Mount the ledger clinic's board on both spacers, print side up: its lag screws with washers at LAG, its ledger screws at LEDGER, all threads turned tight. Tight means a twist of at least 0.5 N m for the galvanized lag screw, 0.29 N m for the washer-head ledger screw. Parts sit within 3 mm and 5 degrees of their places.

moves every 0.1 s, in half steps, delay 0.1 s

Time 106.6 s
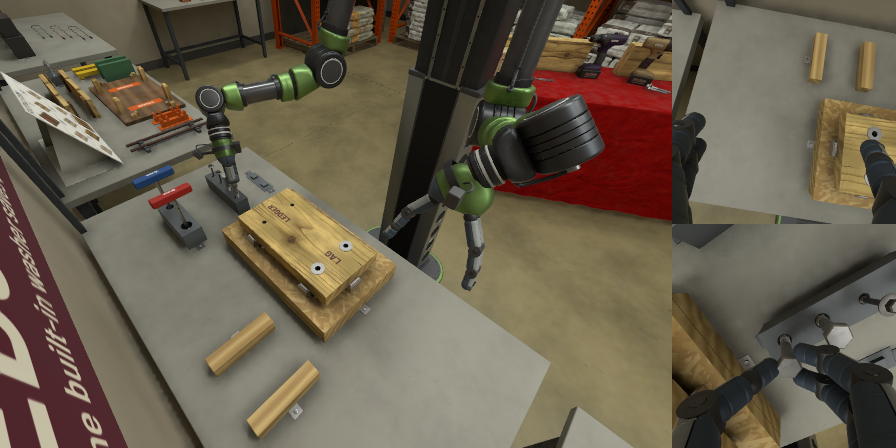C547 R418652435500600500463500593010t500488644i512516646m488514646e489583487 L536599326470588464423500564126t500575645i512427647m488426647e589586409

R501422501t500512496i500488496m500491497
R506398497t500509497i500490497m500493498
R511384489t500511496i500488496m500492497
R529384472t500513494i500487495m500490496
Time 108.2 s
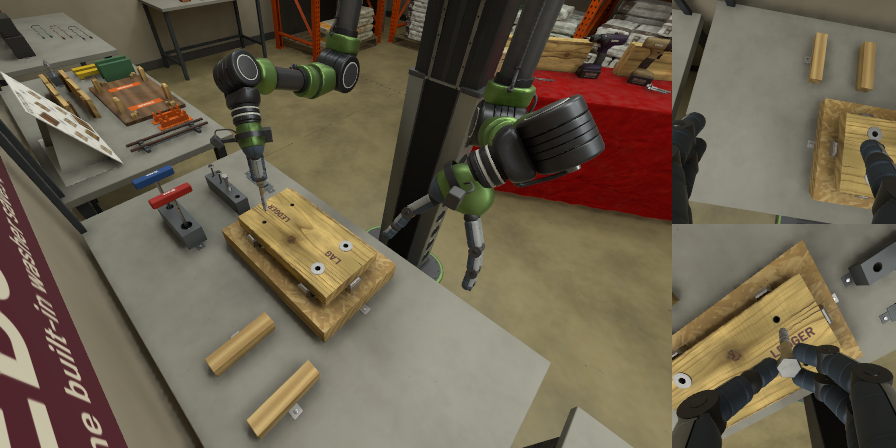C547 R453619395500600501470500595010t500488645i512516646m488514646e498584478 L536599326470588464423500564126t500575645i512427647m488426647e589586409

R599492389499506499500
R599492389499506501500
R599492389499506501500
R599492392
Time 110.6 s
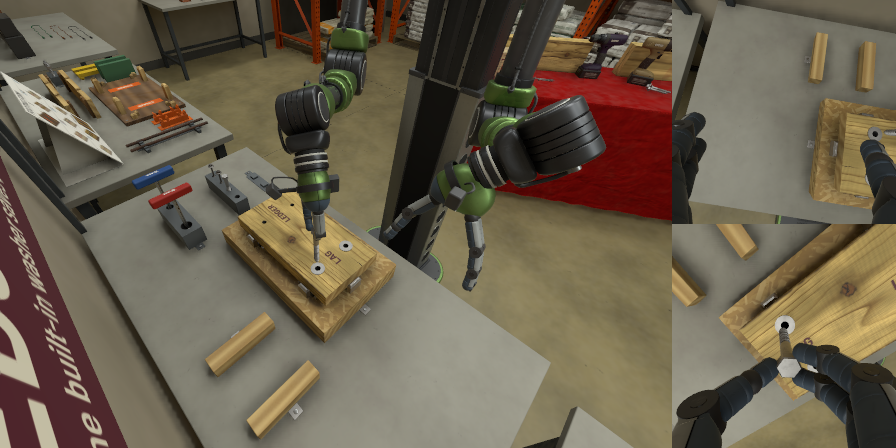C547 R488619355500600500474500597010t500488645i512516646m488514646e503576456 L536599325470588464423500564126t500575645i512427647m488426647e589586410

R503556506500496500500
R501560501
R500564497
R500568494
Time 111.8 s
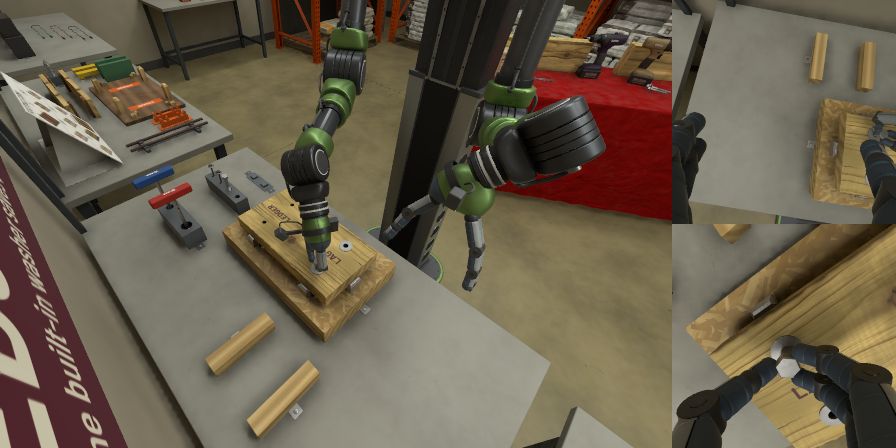C547 R488645354501600500471500596010t500487645i512515646m488513646e503576454 L536599325470588464423500564126t500575645i512427647m488426647e589586410

hold
R500500503t500511496i500489496m500492497
Rt500504499i500496499m500497499
Rt500499500i500501500m500501500
Rt500498500i500502500m500502500
Rt500497500i500503500m500503500
Rt500496500i500504500m500504500
Rt500491499i500508500m500509500
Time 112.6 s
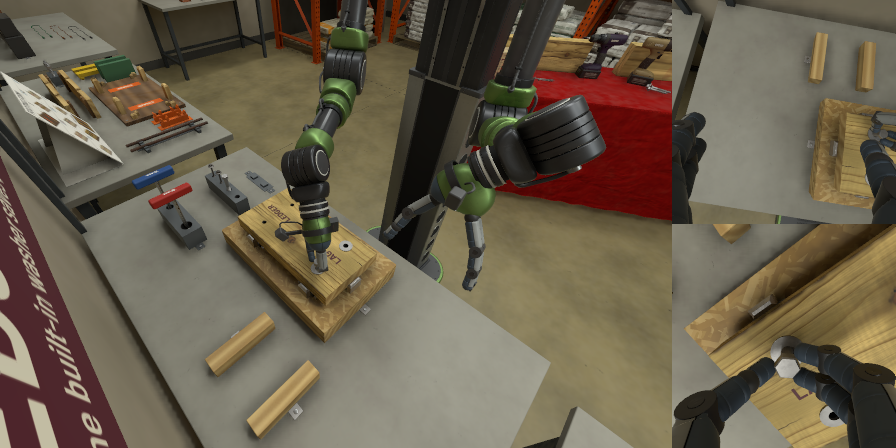C547 R488645354500600500471500596015t500484646i512517646m488515646e503576454 L536599325470588464423500564126t500575645i512427647m488426647e589586409

Ri500505500m500507500
Rt500495500i500502500
hold
R500494503
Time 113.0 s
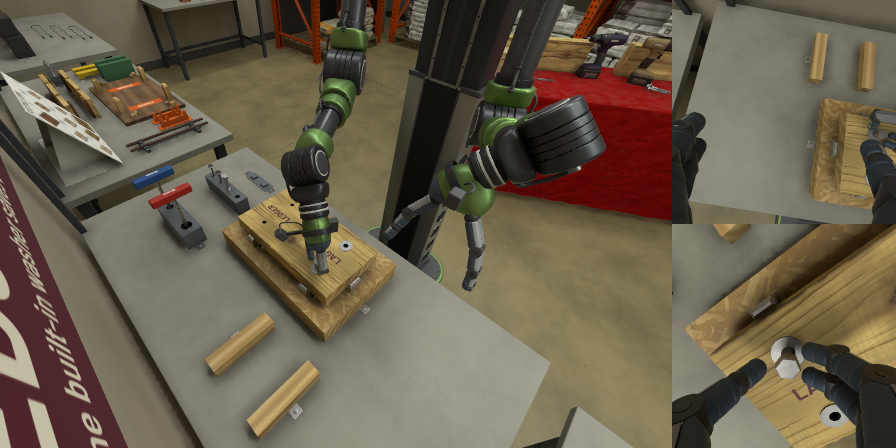C547 R488645354500600500471500596030t500476645i512523646m488523646e503576454 L536599325470588464423500564126t500575645i512427647m488426647e589586409

R499478504
R494460508499498501500
R473454535497496506500
R448458567497492508500
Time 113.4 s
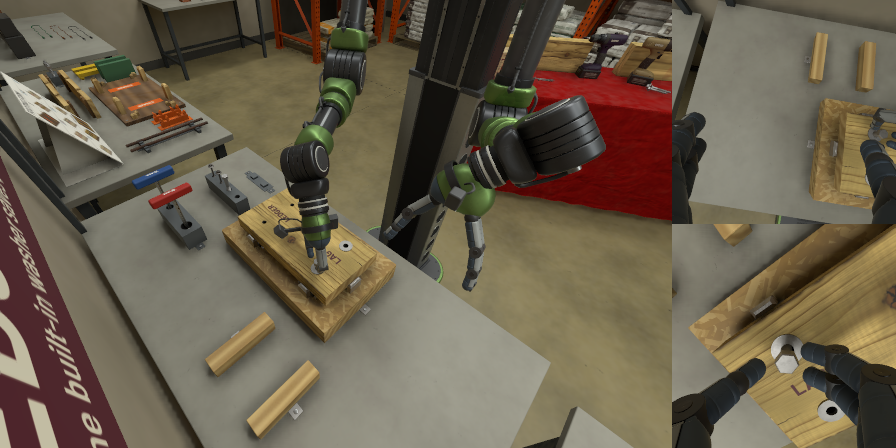C547 R488642355500600500470500595030t500476646i512523646m488523646e503576455 L536599325470588464423500564126t500575645i512427647m488426647e589586410

R427472597496490513500m500500501
R414482612496488516500
R408488618494486517500
R405492621494486517500
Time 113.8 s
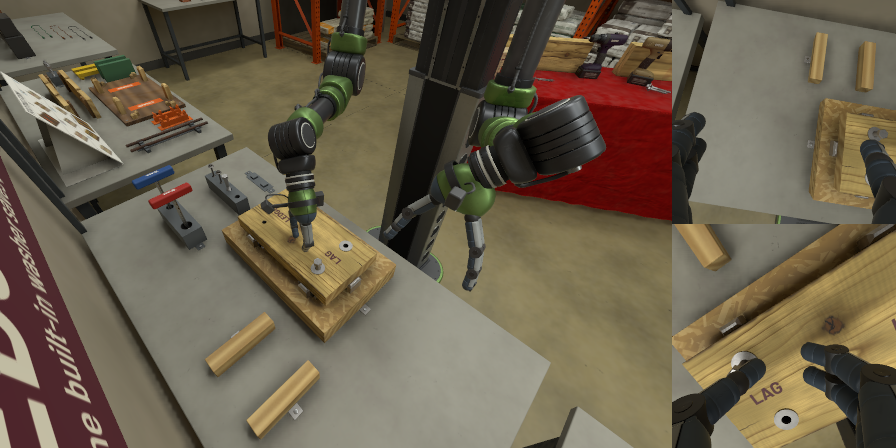C547 R477638368494600497465501594030t500476646i512523646m488523647e503581466 L536599326470588464423500564126t500575645i512427647m488426647e589586410

R405492621494486517500
R405494621494488517500
R404496619494490514500
R403496621497492511500
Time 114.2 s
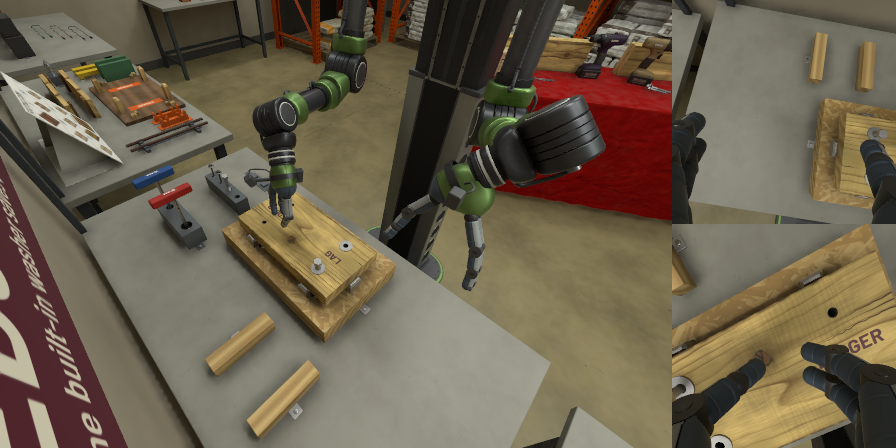C547 R462637386485599493459501591030t500476646i512523646m488523647e504585480 L536599325470588464423500564126t500575645i512427647m488426647e589586409

R400498618499494507500
R398500616501496501500
R396502613503500497500
R394504612506502492500
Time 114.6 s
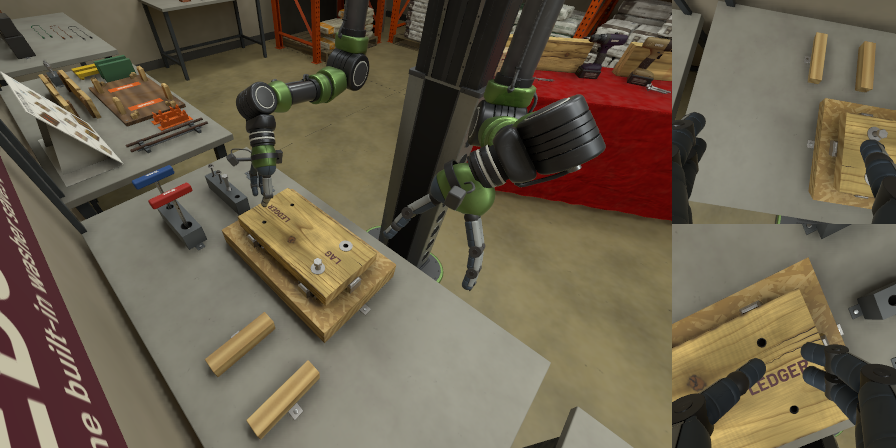C547 R446637404483598491456500590030t500476646i512523646m488523647e506586489 L536598326470588464423500564126t500575645i512427647m488426647e589586409

R393506611506504489500
R391506609509506486500
R391506609509508486500
R391506609507508485500
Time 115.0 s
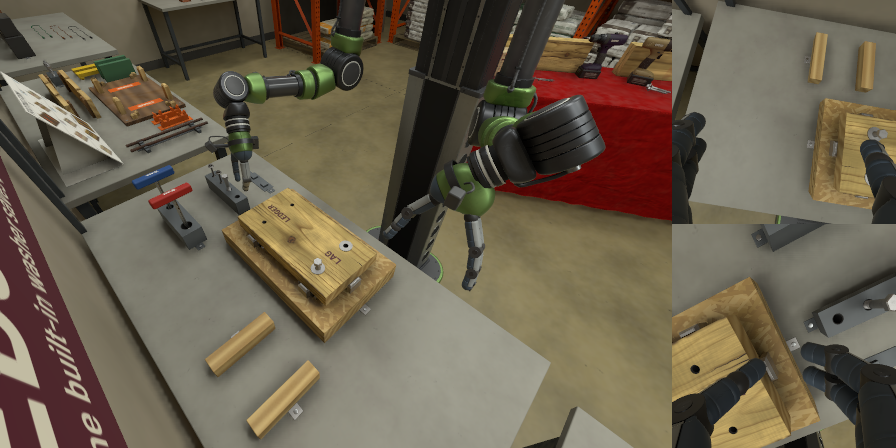C547 R430638420489599494458500591030t500476646i512523646m488523647e501586489 L536599326470588464423500564126t500575645i512427647m488426647e589586409

R393506608507508485500
R398510605507508485500
R418522585507506487500
R443534562506504492500
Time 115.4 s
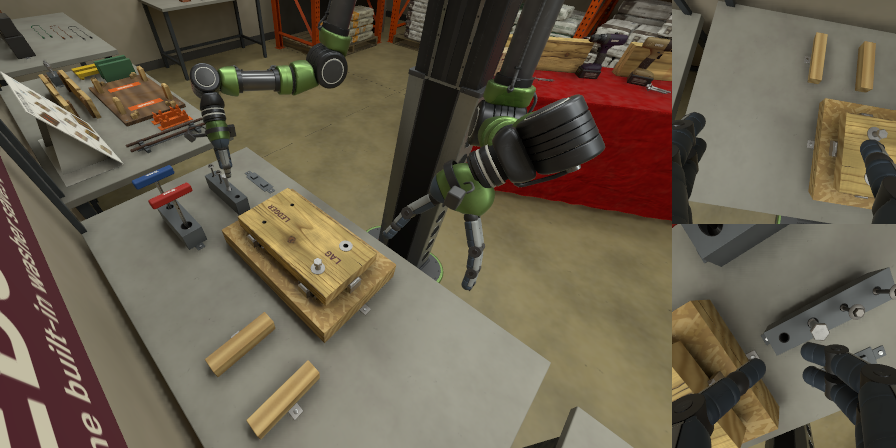C547 R414639436497600498462501592030t500476646i512523646m488523647e490584488 L536598326470588464423500564126t500575645i512427647m488426647e589586409

R470530535
R486520517
hold
hold
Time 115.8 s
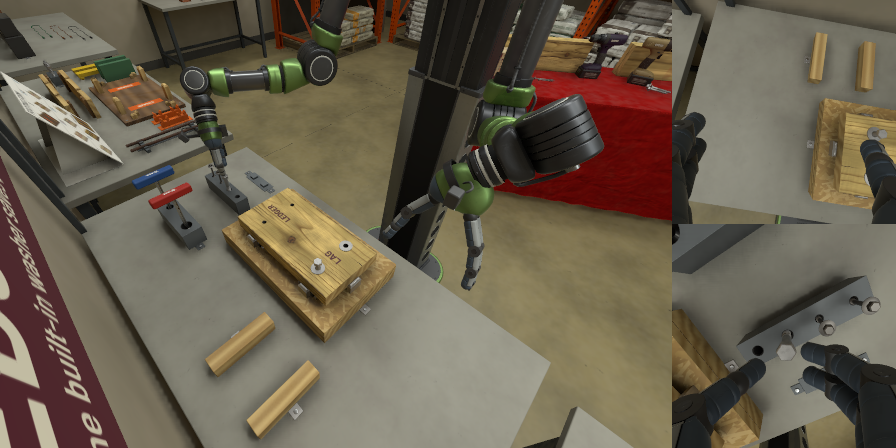C547 R408644442500600500463500593030t500476646i512523646m488523647e483582488 L536598326470588464423500564126t500575645i512427647m488426647e589586409

hold
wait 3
R503498500
R504498499
hold
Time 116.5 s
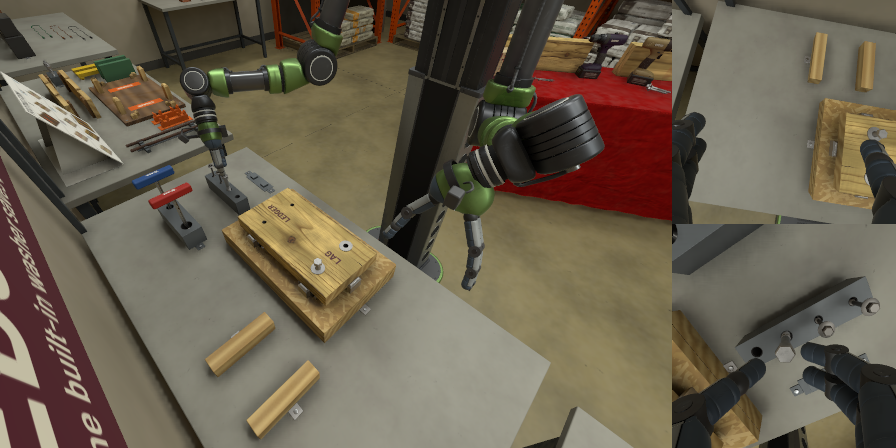C547 R408644442500600500463500593030t500476646i512523646m488523647e483581487 L536598326470588464423500564126t500575645i512427647m488426647e589586409

hold
hold
hold
R503518503t500503499i500499500m500497499
R504536504499502499500t500509497i500494498m500492497
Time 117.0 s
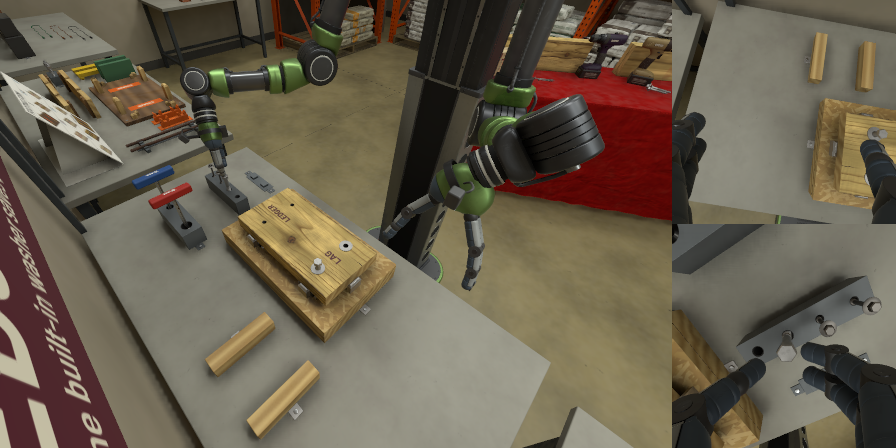C547 R408644442500600500463500593030t500476646i512523646m488523647e483582487 L536598326470588464423500564126t500575645i512427647m488426647e589586409

R504546504t500504499i500498500m500496499
R503544503t500509497i500493498m500493498
R501530501t500496501i500502501m500503501
Rt500496502
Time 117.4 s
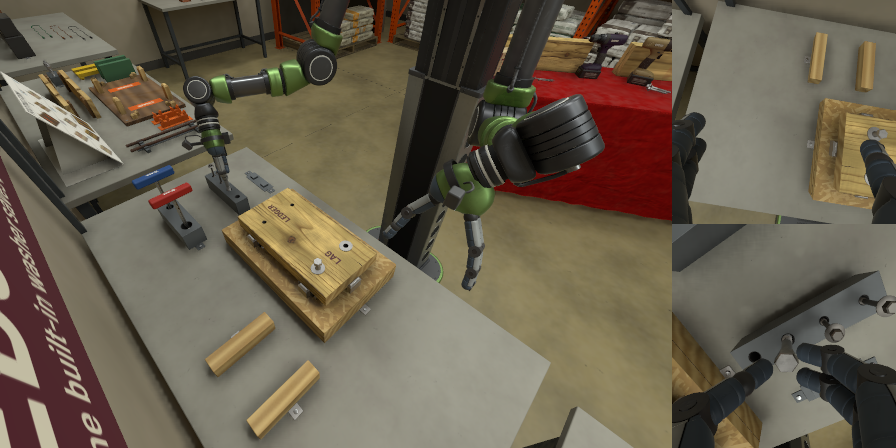C547 R408650442500600500463501593017t500484643i512518645m488516645e483581487 L536598326470588464423500564126t500575645i512427647m488426647e589586409

hold
hold
hold
hold
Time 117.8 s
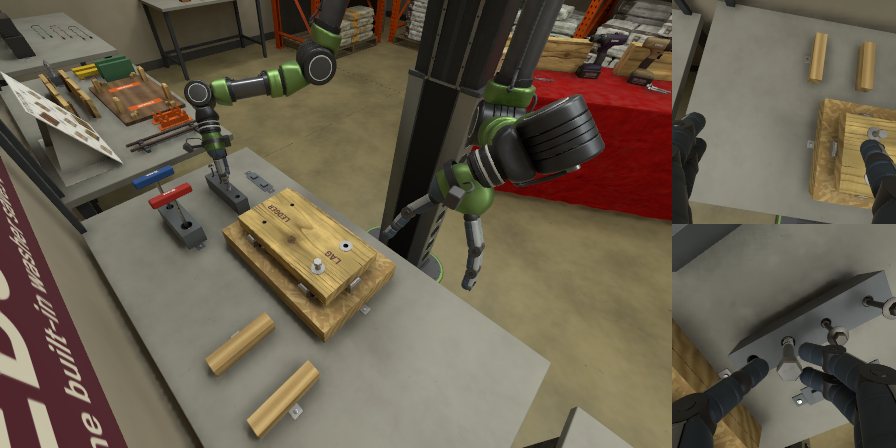C547 R408652442500600499463501593025t500478646i512521646m488520646e482581487 L536598326470588464423500564126t500575645i512427647m488426647e589586409

R504498504501500501500
R507498507
hold
hold
hold
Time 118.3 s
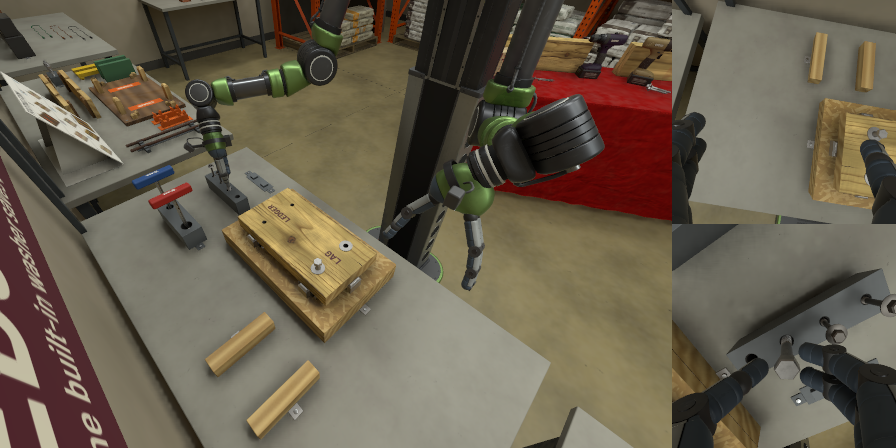C547 R409652443500600500463500593026t500478646i512521646m488520646e483582488 L536598326470588464423500564126t500575645i512427647m488426647e589586409

hold
Rt500505500i500496501m500497501
Rm500496501
Rt500506500i500495500m500496500
Rt500506500i500494500m500494500
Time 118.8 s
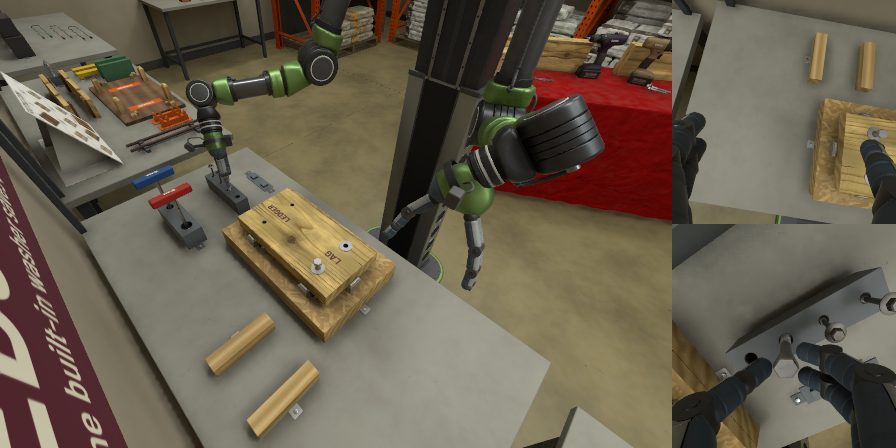C547 R409652443500600500463500593019t500482646i512518647m488518647e483582488 L536598326470588464423500564126t500575645i512427647m488426647e589586409

Rt500506500i500494500m500494500
Rt500501500i500497500
Rt500504498i500496498m500497499
Rt500511495i500492496m500493497
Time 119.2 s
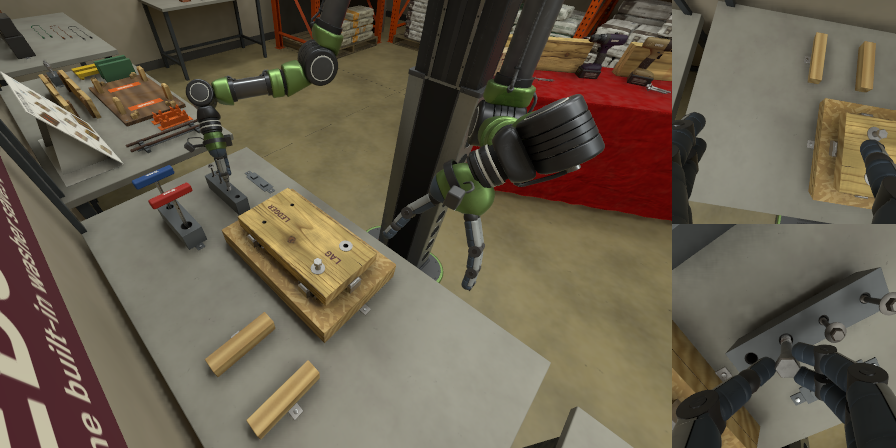C547 R409652443500600500463500593014t500484646i512515648m488515648e483582488 L536598326470588464423500564126t500575645i512427647m488426647e589586409

Rt500517492i500488495m500490495
Rt500517492i500487495m500489495
R501494501m500488495
R501482501
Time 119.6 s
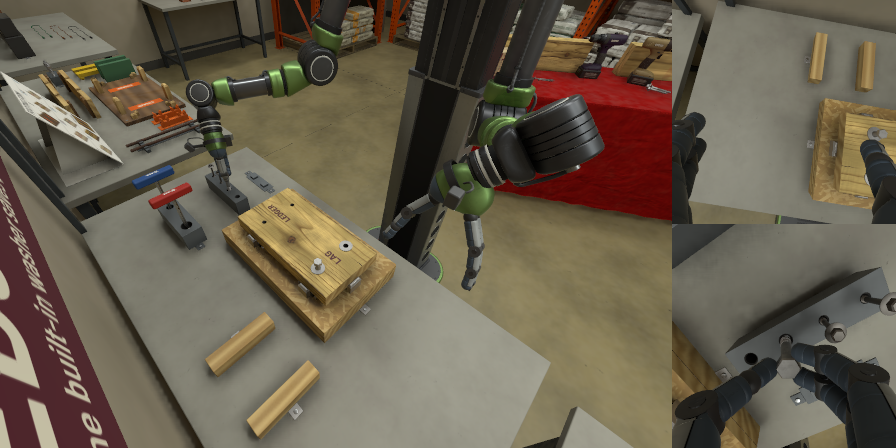C547 R409652443500600500463500593011t500487645i512515647m488514646e483582488 L536598326470588464423500564126t500575645i512427647m488426647e589586409

R501464501
R503434500
R504408499
R513390490
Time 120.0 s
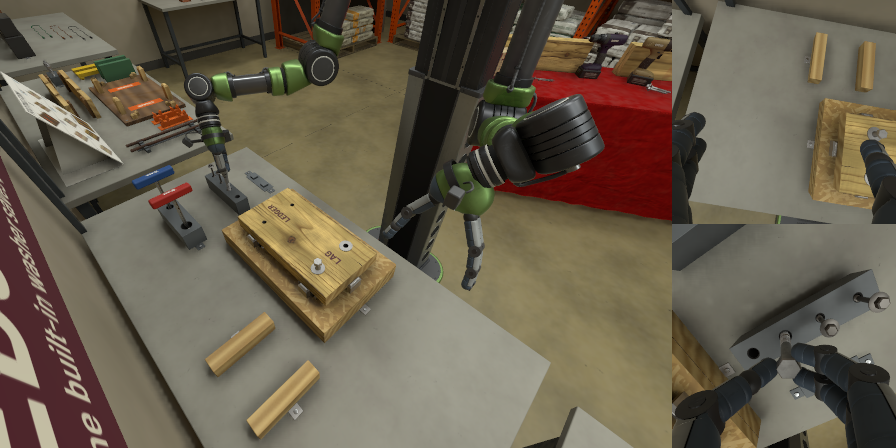C547 R409646443500600500464500593011t500487645i512515647m488514646e484582488 L536598326470588464423500564126t500575645i512427647m488426647e589586409

R524386479
R549398455
R569412433501502499500
R589428416
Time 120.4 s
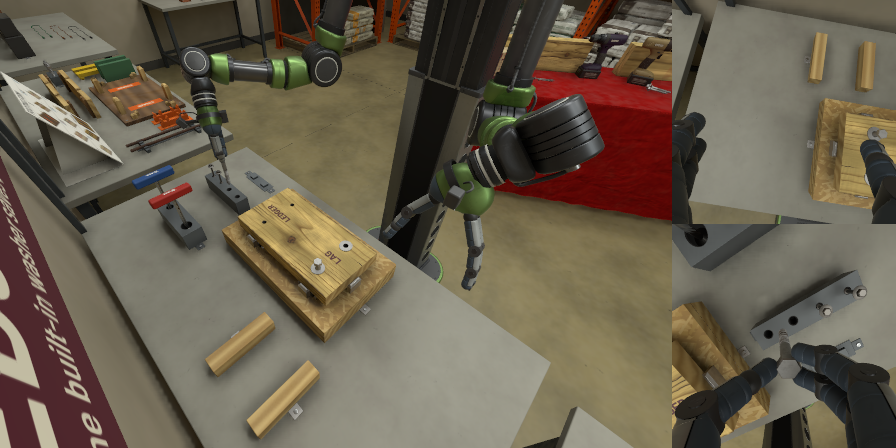C547 R413630439499600500464500593011t500487645i512515647m488514646e486583488 L536598326470588464423500564126t500575645i512427647m488426647e589586409

R599440409500504500500
R610456409t500515494i500486494
R618468412499504499500
R624480415499504499500
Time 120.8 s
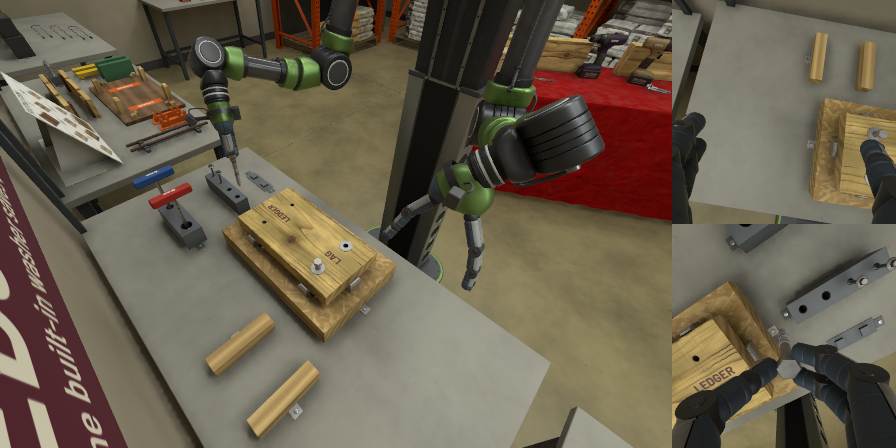C547 R428621425499600501465499594011t500487645i512515647m488514646e493584486 L536599326470588464423500564126t500575645i512427647m488426647e589586409

R624488418499506499500
R627492418
R625494419499506499500
R628494419
